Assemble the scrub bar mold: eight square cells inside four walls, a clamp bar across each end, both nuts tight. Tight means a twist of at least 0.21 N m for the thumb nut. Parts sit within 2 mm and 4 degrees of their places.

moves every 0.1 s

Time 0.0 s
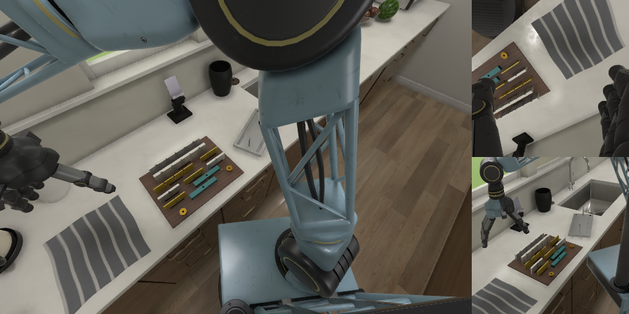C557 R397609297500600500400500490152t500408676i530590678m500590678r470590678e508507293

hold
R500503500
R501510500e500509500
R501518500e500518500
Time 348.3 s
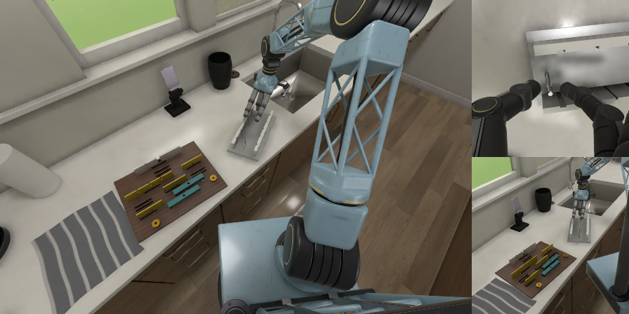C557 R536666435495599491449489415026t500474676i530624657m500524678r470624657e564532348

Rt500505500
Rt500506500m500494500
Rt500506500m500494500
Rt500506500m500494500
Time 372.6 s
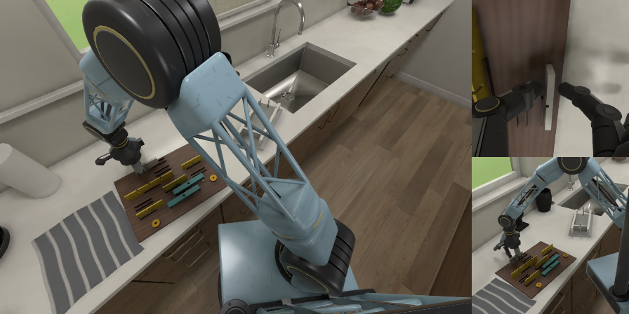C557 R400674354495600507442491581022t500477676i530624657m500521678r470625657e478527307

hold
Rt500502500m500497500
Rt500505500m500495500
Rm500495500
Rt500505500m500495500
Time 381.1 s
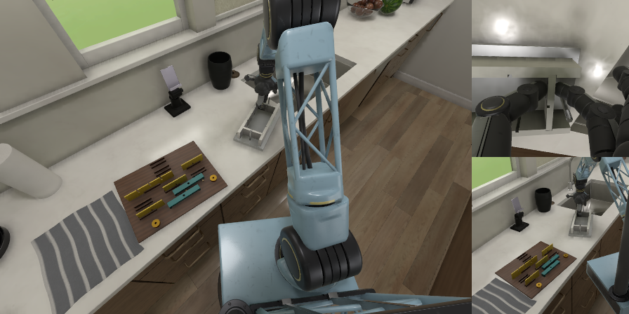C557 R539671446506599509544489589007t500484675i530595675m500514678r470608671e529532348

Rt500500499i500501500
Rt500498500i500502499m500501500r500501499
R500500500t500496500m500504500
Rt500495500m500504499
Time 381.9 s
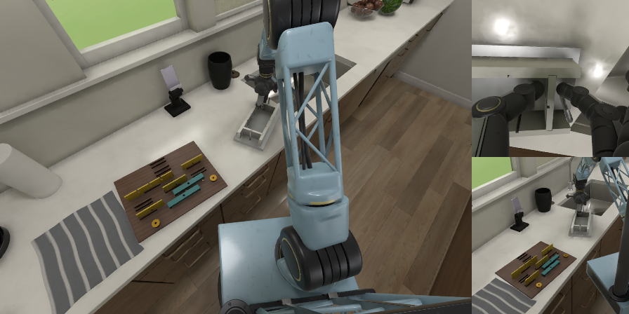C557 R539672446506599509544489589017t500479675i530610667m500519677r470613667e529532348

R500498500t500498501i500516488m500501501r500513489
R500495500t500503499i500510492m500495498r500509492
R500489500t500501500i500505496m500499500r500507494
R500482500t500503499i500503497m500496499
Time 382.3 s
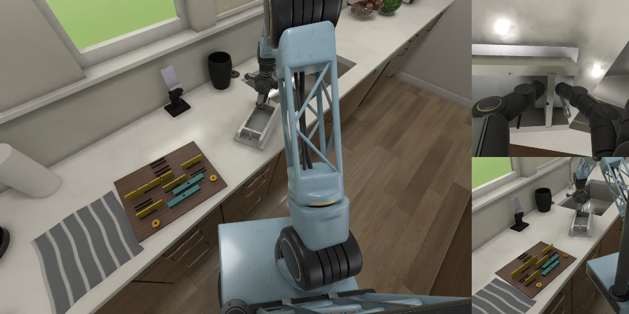C557 R539669446506599509544489589014t500480675i530620661m500517677r470621660e529531348

R500477500t500506498i500502499m500491497r500501499
R501476499t500500501i500504496m500501501r500502498
R499479498500499500500
R496483496
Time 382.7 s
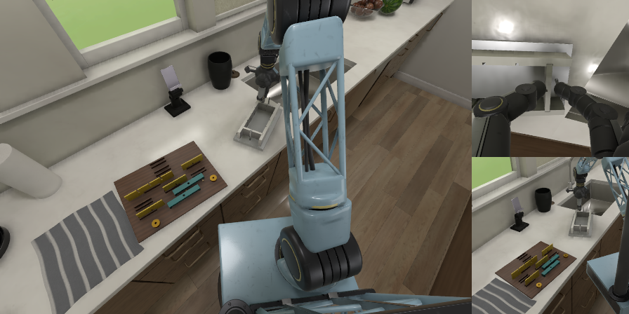C557 R539660446506599509543489590012t500481676i530623658m500517678r470624658e529528343

R486490488499497500500
R474495476499494500500t500499500r500501499
R461499463499490500500
R452499455500488500500
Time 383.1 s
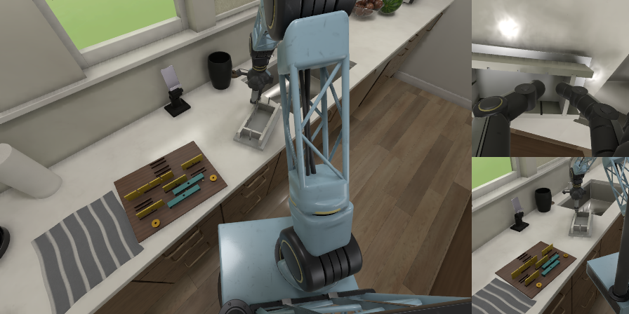C557 R527658435505599509534490593015t500480676i530624657m500518678r470625657e527522336

R447500451499487500500
R446500451499488500500
R447500451499487501500
R447500451499487501500
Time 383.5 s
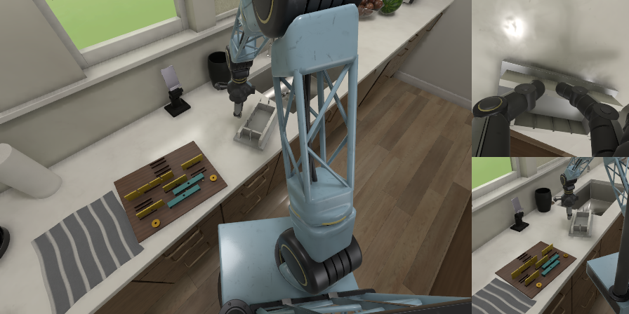C557 R505658415503600510516490598015t500480676i530625657m500518678r470625657e522515324

R447499450498487501500
R446500450498487500500
R446500451499487500500
R446500450499487500500
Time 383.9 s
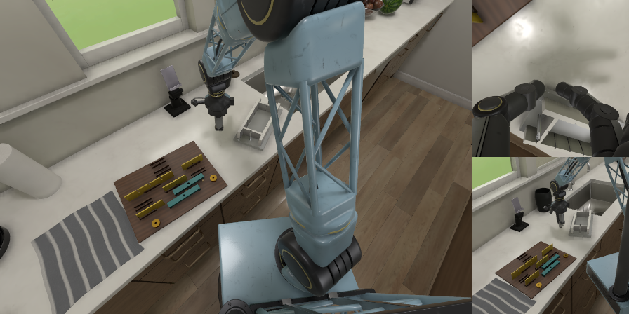C557 R483658396501600509498491600015t500480676i530625657m500518678r470625657e517511313

R447499450499487501500
R447500450498488501500
R447500451498488500500
R446500451498487500500
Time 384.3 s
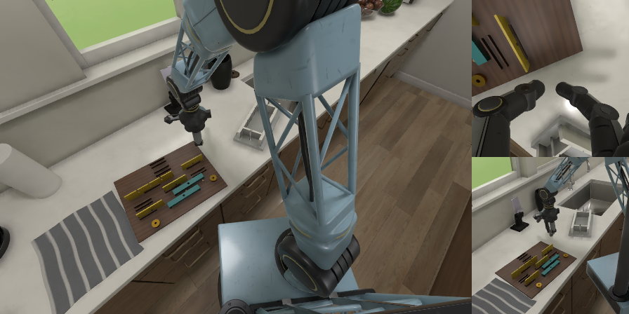C557 R461658376500600507481493598015t500480676i530625657m500518678r470625657e512509305

R446500450499487500500
R447499450499487501500
R447500450499487501500
R446500451498487500500
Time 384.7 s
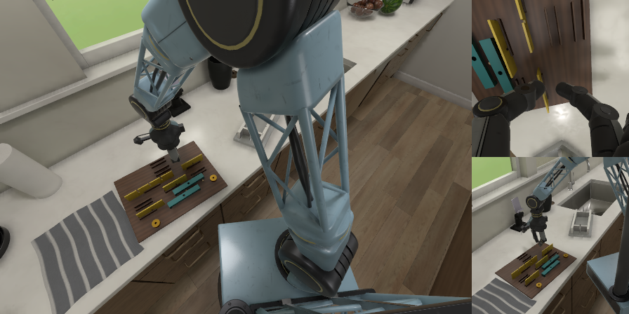C557 R439658356498600506463493593015t500480676i530625657m500518678r470625657e506509299

R446500451498487500500
R446500451499487500500
R451505453499488501500
R455514458499490501500
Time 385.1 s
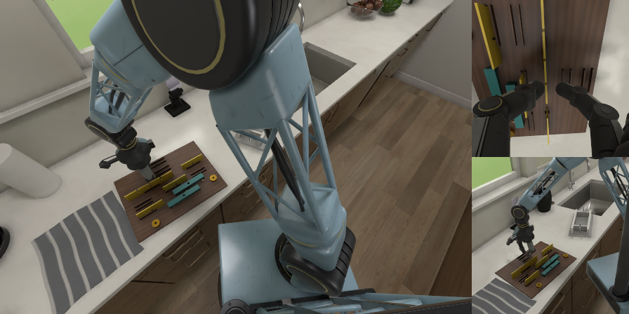C557 R417659337498600505447495585015t500480676i530625657m500518678r470625657e497512296

R467520469499492501500
R480520482
R492513492500498501500
R498505498
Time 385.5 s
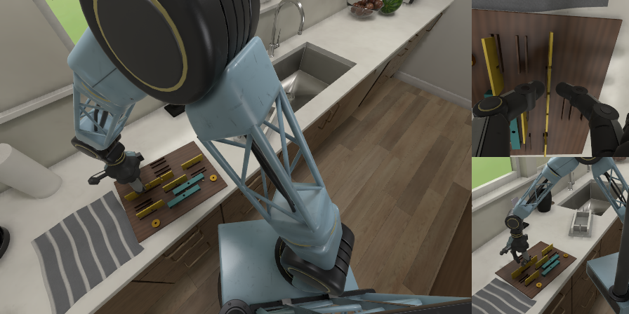C557 R409666330497600504442495581015t500480676i530625657m500518678r470625657e489516296

hold
hold
hold
R500504500
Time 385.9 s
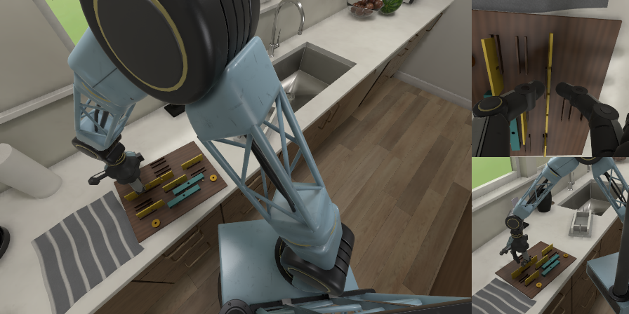C557 R409666330497600504442495581015t500480676i530625657m500518678r470625657e489516296

R500507500
R500513500
R501515500
R501516500
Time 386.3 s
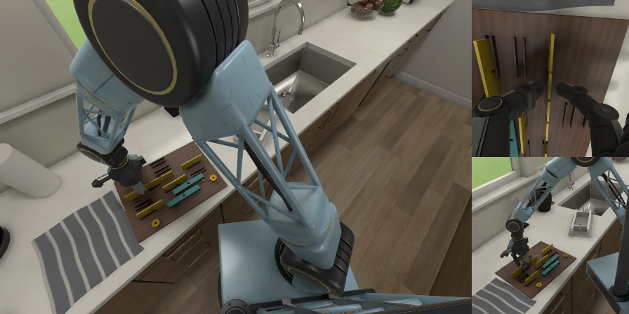C557 R409671330497600504442495581015t500480676i530625657m500518678r470625657e486518297

R500514500
R500509500
hold
hold
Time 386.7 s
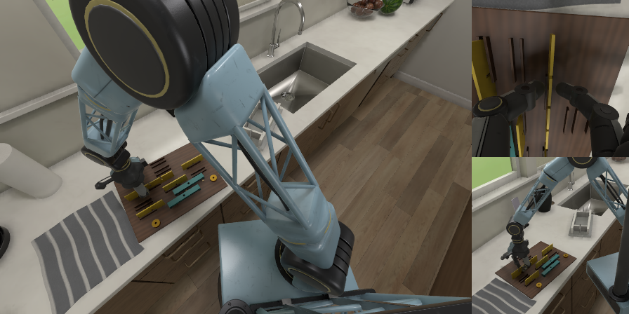C557 R409674330497600504442495581015t500480676i530625657m500518678r470625657e484520298

hold
hold
Rt500504500m500496500
Rt500505500m500495500
Rt500505500m500495500
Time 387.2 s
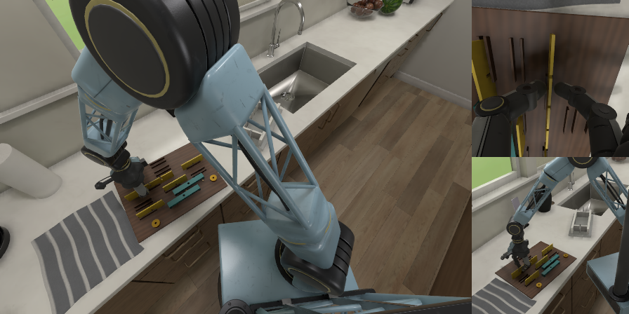C557 R409674330497600504442495581009t500483676i530625657m500515678r470625657e484520298

Rt500505500m500495500
Rt500505500m500495500
Rt500505500m500495500
Rt500502500m500498500
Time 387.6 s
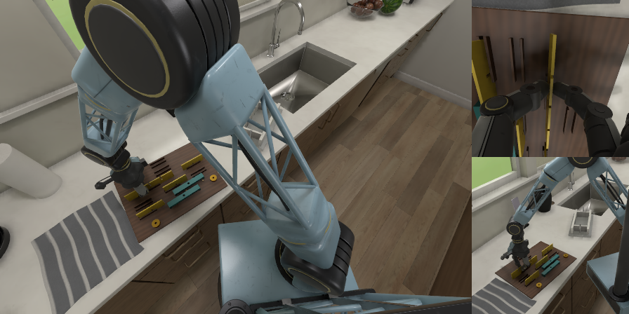C557 R409674330497600504442495581001t500487676i530625657m500511679r470625657e484520298

Rt500510495i500497503m500484492r500497503
Rt500519490i500494505m500469482r500493506
Rt500527484i500493506m500458472
Ri500492506m500460473r500492506
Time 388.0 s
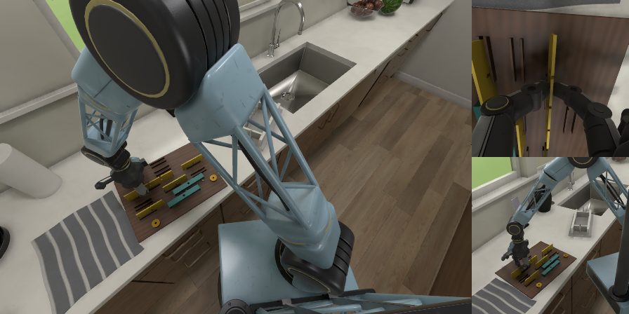C557 R409674330497600504442495581000t500489675i530619662m500509677r470619662e484520298

Ri500492506m500459473r500492506
Ri500492506m500459474r500492506
Ri500492505r500492505
Ri500492505r500492505
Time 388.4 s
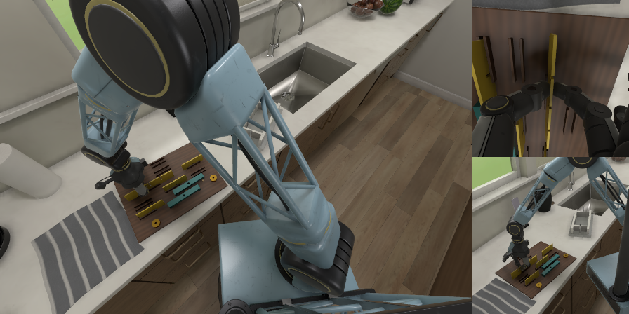C557 R409674330497600504442495581000t500489675i530609668m500509677r470609669e484520298

R501499500i500492505r500492505
R501494500i500492505r500492505
R502485501i500492505r500492504
R508469505501499500500i500493504
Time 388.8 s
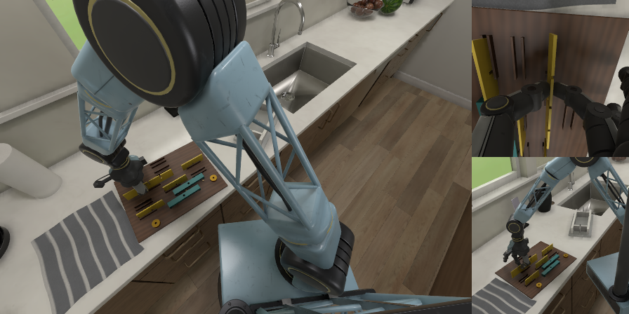C557 R410671330497600504442495581000t500489675i530600674m500509677r470600674e486518298

R518455512501498500500
R532448523500496500500r500496502
R545452533500495500500
R553467539500494500500
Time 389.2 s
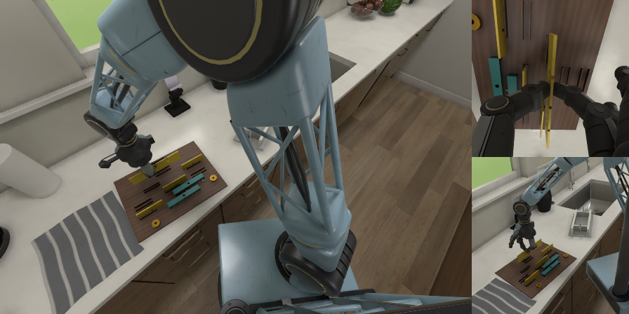C557 R424651340496600505438493578000t500489675i530597676m500509677r470595676e502509294

R557482541500493500500
R557494542500493499500
R557499543500493499500
R557500542501494499500
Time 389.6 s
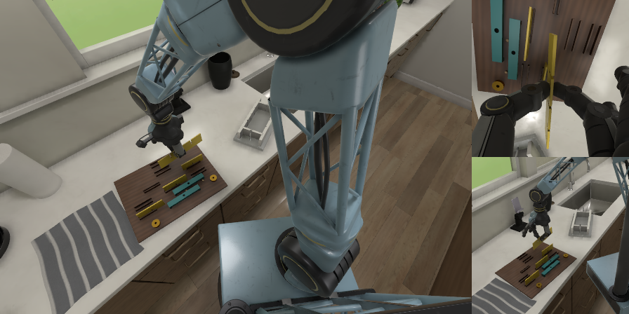C557 R447649356495600504430493571000t500489675i530597676m500509677r470595677e516505296

R558500542501494500500
R557500541501493500500
R557500541500493500500
R557500541501494499500
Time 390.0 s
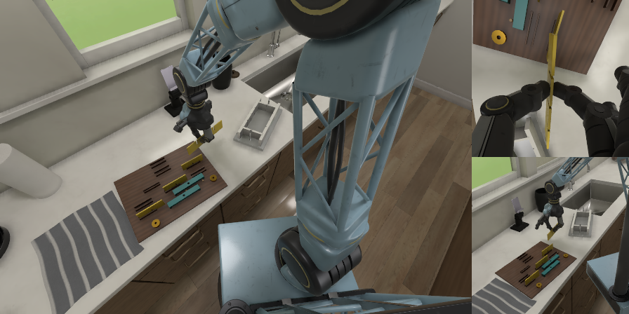C557 R470649373494600504424492564000t500489675i530597676m500509677r470595677e525504299

R558499542501494499500e514501510
R557500542501493500500
R557500542501493500500
R557500542501494500500
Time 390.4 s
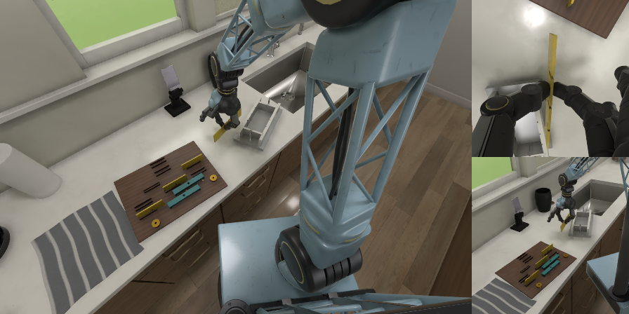C557 R494649389493600505418492557000t500489675i530597676m500509677r470595677e532504304

R557499542501494500500
R557500541501493500500
R557501541501493499500
R554501539501494499500
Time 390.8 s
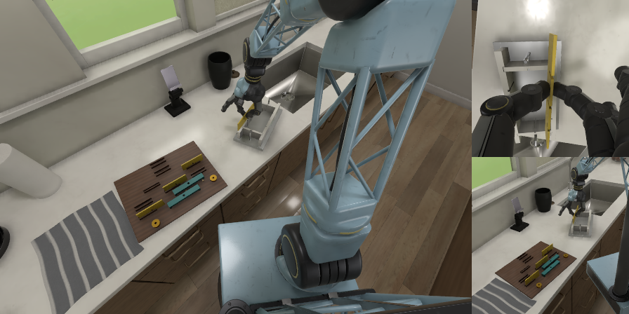C557 R517649406493600504413491548000t500489675i530597676m500509677r470595677e539507313

R549504535500495500500
R537514526500496500500
R524524517
R510524508501499499500
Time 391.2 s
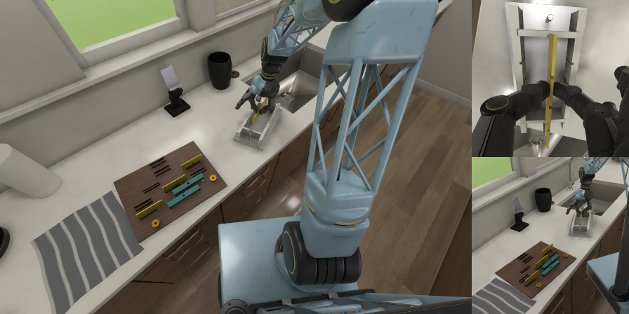C557 R531655415492600503411491544000t500489675i530597676m500509677r470595677e545512323

R503517503
R500509500
hold
hold
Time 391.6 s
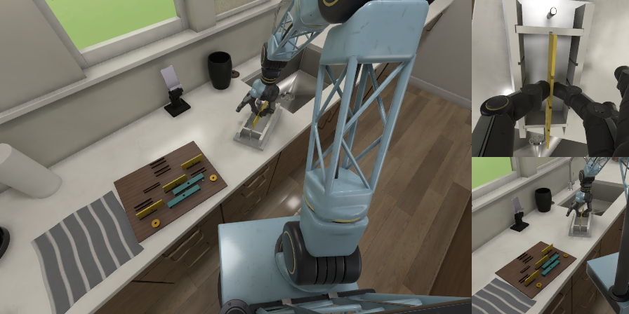C557 R531659416493600504411491544000t500489675i530597676m500509677r470595677e545514326

hold
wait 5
R500500499501500501500
R500502499501500502500
R500503499501500503500
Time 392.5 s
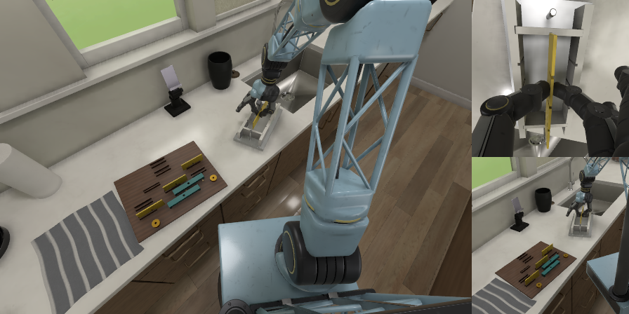C557 R531659415491600505411490544000t500489675i530597676m500509677r470595677e546513326

R500505499
R500506499
R500506499
R500506500
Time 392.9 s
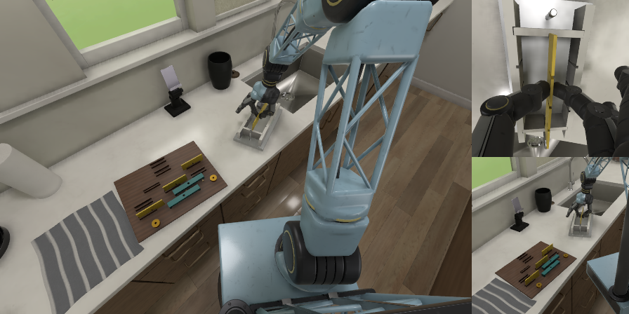C557 R531661415490599505411488544000t500489675i530597676m500509677r470595677e547514327

R500506500
R500506500
R500506500
R500506500
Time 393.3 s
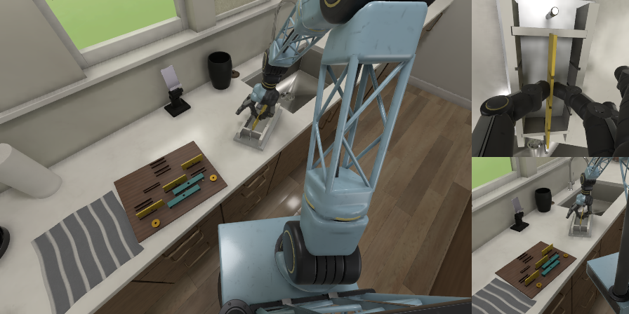C557 R531664415490599505411488544000t500489675i530597676m500509677r470595677e547515328

R500506500
R500506500
R500506500
R500506500
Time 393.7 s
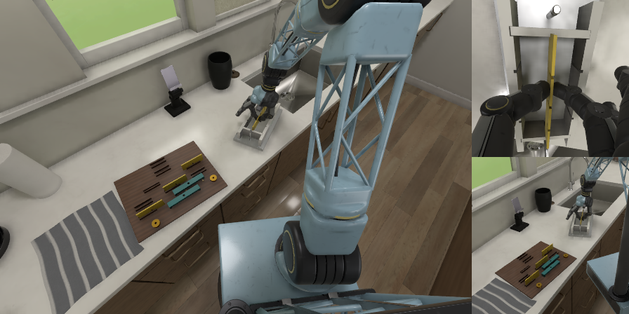C557 R531666415490599505411488544000t500489675i530597676m500509677r470595677e547516330

R500506500
R500506500
R500506500
R500506500
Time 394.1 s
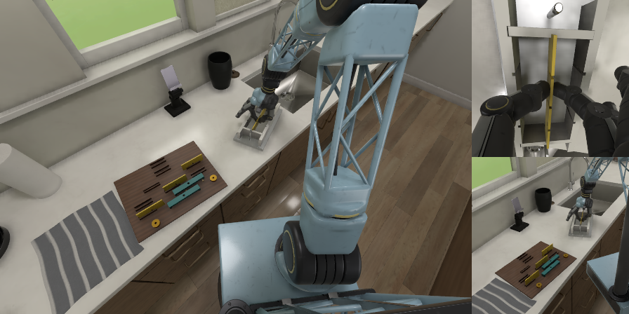C557 R531669415490599505411488544000t500489675i530597676m500509677r470595677e547517331

R500506500
R500506500
R500505500
R500505500
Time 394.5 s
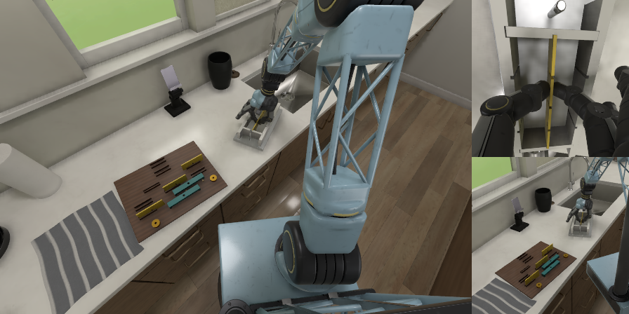C557 R531671415490599505411488544000t500489675i530597676m500509677r470595677e547518333

R500506500
R500505500
R500500500
hold
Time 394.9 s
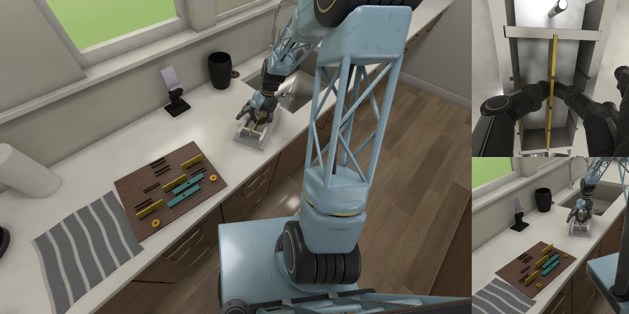C557 R531672415490599506411488544000t500490675i530597676m500509677r470595677e547518333

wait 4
Rt500517492m500471484
Rt500504498m500493497
R500500500500499500500t500499500m500500501
Rm500501500
Rt500500499
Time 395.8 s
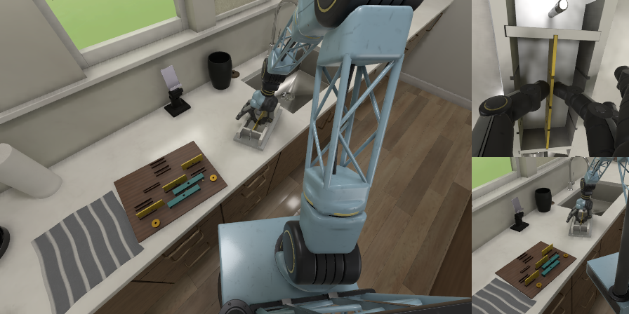C557 R531672415490599505410488543001t500487675i530597676m500512678r470595677e547518333

Rt500499499m500500499
Rt500497500m500503499
Rt500493500i500511494m500506499r500512493
R500500500500501500500t500491501i500516490m500507500r500517491
Rt500495501i500516490m500504501r500521487
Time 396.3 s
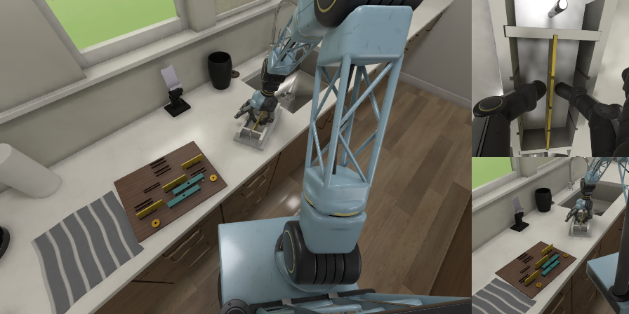C557 R531672415490599505411488544014t500481675i530608670m500517677r470607670e547518333

Ri500515490r500516489
Ri500513490r500513490
Ri500510492r500509493
R500498500r500506495
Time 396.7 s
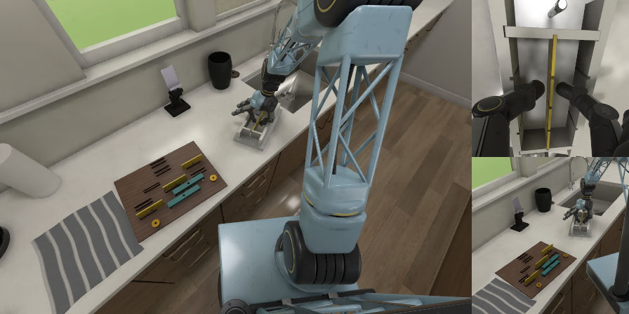C557 R531672415490599505411488544015t500480676i530622659m500518678r470623659e547518333

R500494500i500503497
R500489500
R500483500r500501499
R499477499
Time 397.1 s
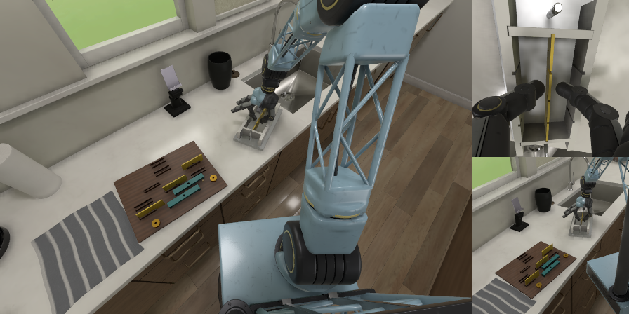C557 R531667415490599506411488544015t500480676i530624657m500518678r470624657e547516331

R498472498
R490473492500501500500
R478480483500504501500
R462489472501507503500
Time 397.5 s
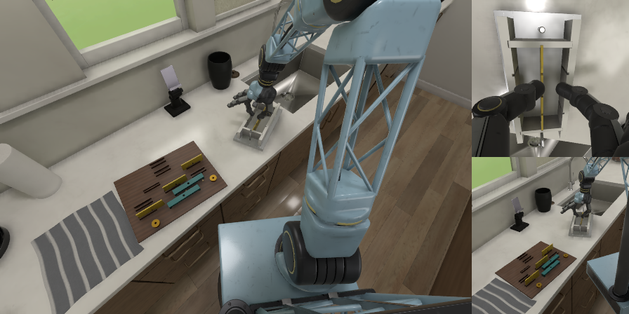C557 R524657411489599506413487547015t500480676i530624657m500518678r470624657e545512323

R450496463502509504500
R443499457502510504500
R439500455502510504500
R440500455502510504500
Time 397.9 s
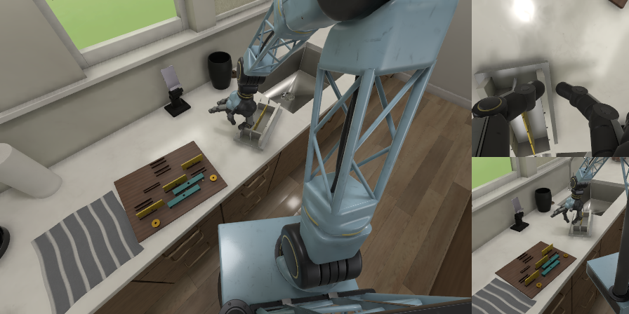C557 R501657394485598512421481558015t500480676i530624657m500518678r470624657e538506311

R441500456502510504500
R444500458502510504500
R448500462502509504500
R453500464502508503500e488496483
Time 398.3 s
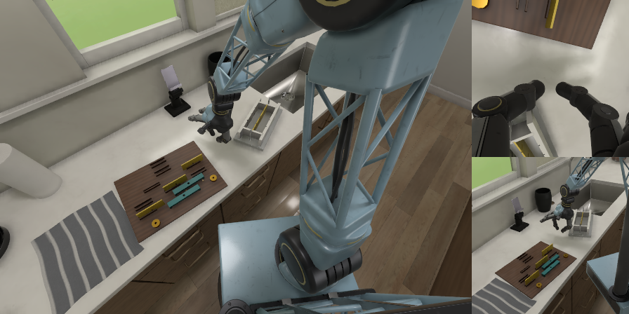C557 R479657378482597518431475568015t500480676i530624657m500518678r470624657e531503301

R456500466502508503500e492497487
R457500468502508503500e492498490
R458501469502507503500e490500492
R461507472502506502500e485502497
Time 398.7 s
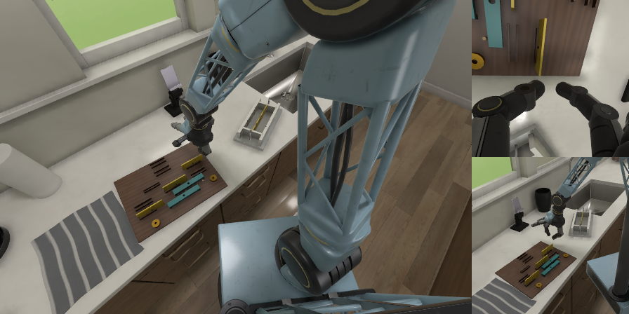C557 R461657366481596523439470574015t500480676i530624657m500518678r470624657e526503296

R466515474502506502500e480505502
R470520477501506502500e476506504
R478519483501504502500e476506503
R487515490501502501500e480505502
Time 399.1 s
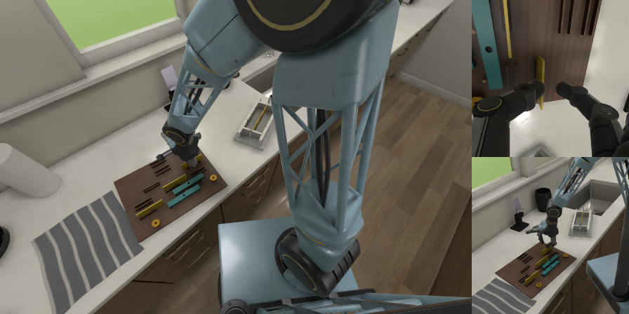C557 R450665358481595526445468577015t500480676i530624657m500518678r470624657e517505297

R495509496e489503501
hold
hold
hold
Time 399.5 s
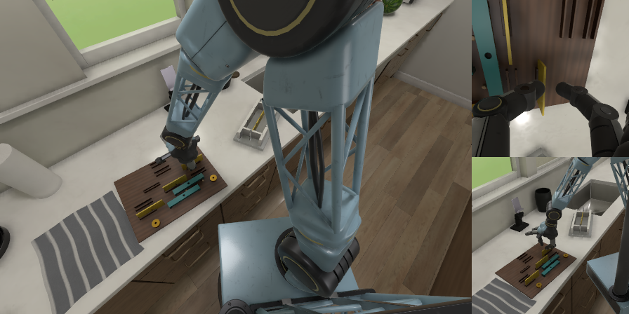C557 R450666357481595526445468577015t500480676i530624657m500518678r470624657e514506297

hold
R500503499
R500507498501500501500
R499512499
R499515499
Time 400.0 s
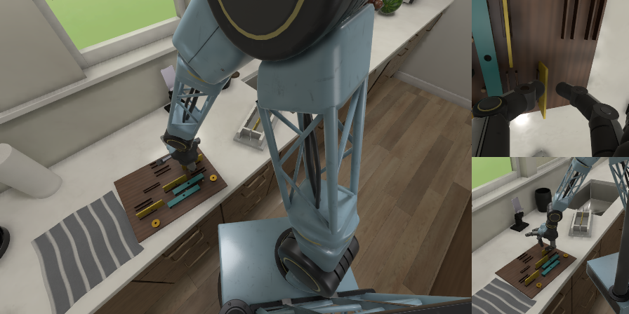C557 R449669357480594527445466577015t500480676i530624657m500518678r470624657e512507297

R500516500
R501515500
R501508500
hold
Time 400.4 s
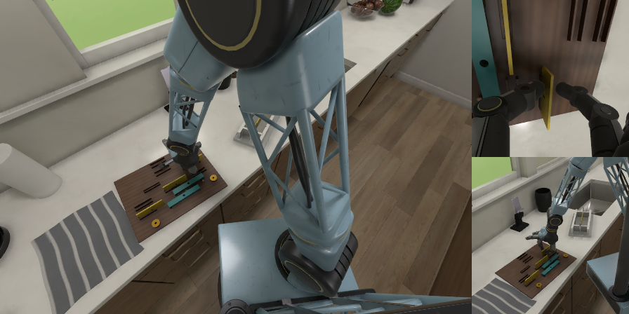C557 R449674357480594527445466577015t500480676i530624657m500518678r470624657e506509299

hold
hold
hold
Rt500503500m500496500
R500500500t500504500m500495500
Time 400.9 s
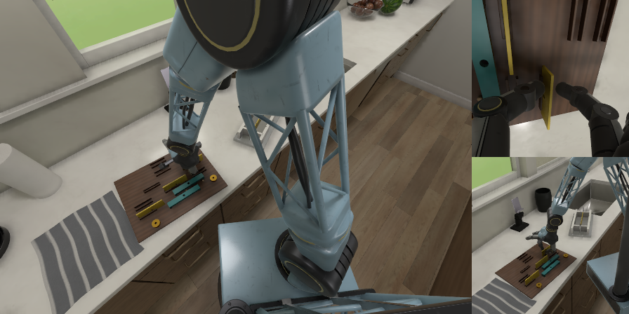C557 R449674357480594527445466577014t500480676i530624657m500518678r470624657e506509299

Rt500504500m500494500
Rt500504500m500494500
Rt500504500m500494500
Rt500504500m500494499
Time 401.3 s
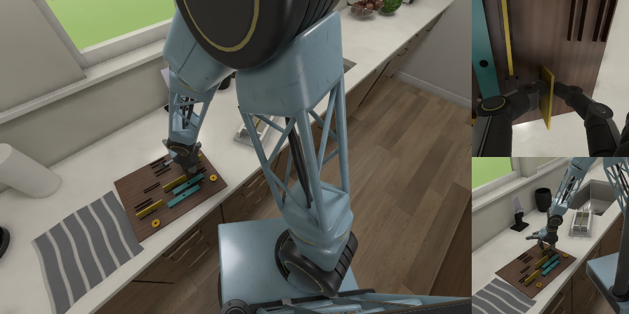C557 R449674357480594527445466577003t500484676i530624657m500511679r470624657e506509299

Rt500501500m500498499
Rt500510496i500497503m500484492r500497503
Rt500520490i500494505m500469482r500493506
Rt500527485i500493506m500459473r500493506
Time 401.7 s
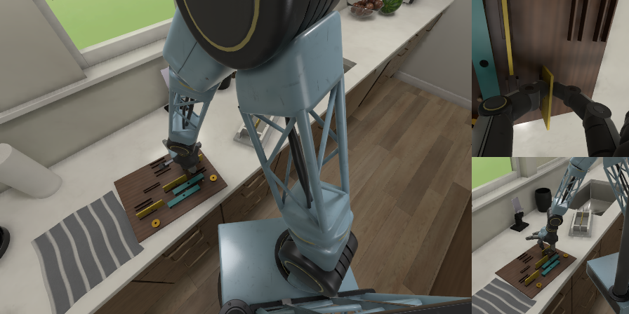C557 R449674357480594527445466577000t500486675i530622659m500508677r470622659e506509299

Ri500492506m500461474r500492506
Rt500527485i500492506r500492506
Ri500492506r500492506
Ri500492505r500492505
